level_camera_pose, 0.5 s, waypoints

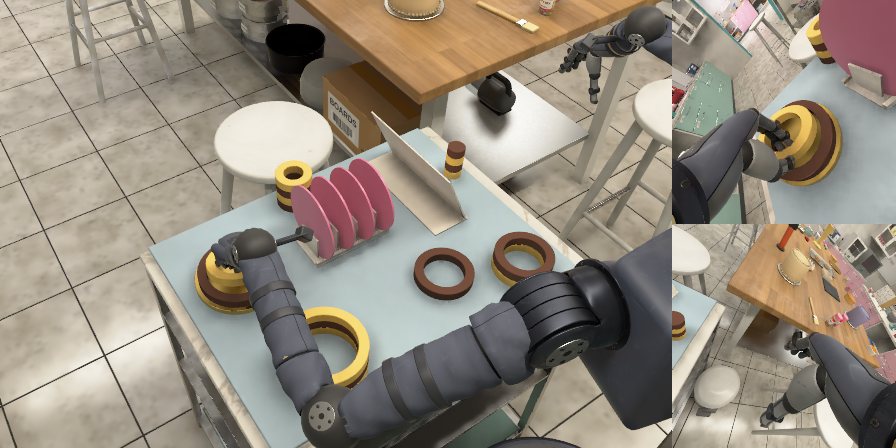R 531 866 1210, 0 100 0, -31 0 95, 96, tips 15 -12 123, 21 106 124, 4 106 125, -13 107 122, -28 104 102. L -181 1042 821, -7 100 1, 44 4 -90, 11, tips 15 -33 124, 24 -59 126, 6 -60 125, -10 -42 56, -22 -42 51. Base. Camera 1128, 0 74 67, 100 0 0
R633717552500600500469500595096t500500500i500500500m500500500r500500500l500500500 L455760455493600501544504410011t500500500i500500500m500500500r500500500l500500500 B500500500

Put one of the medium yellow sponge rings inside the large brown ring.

L456764456489599503544507410000t500496499i499504499m500502500r500499500
